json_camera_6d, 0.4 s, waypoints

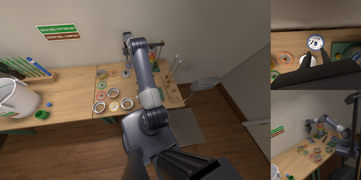R -63 -323 928, 1 49 87, 93 -33 18, 34. Base. Head -23 61. Camera 1555, 0 -49 -87
{"arm": {"position": [-0.063, -0.323, 0.928], "rotation": [-0.373, -0.809, 0.455, 0.928, -0.328, 0.177], "gripper": 0.034}, "base": [0.000, 0.000, 0.000], "head": [-0.394, 1.059]}

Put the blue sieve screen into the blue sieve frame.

{"arm": {"position": [-0.063, -0.289, 0.995], "rotation": [-0.373, -0.812, 0.450, 0.928, -0.326, 0.180], "gripper": 0.034}, "base": [0.000, 0.000, 0.000], "head": [-0.394, 1.059]}
